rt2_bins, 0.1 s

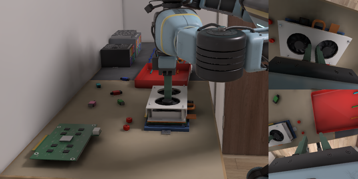R 447 -167 167, 0 0 -100, -12 -99 0, 39. L 477 77 71, 0 0 -100, 11 99 0, 13. Base. Camera 537 1070 409, 4 -95 -31, -100 -3 -4

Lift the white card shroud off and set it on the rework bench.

0 128 128 128 128 128 128 164 128 128 132 128 128 128 235 128 128 128
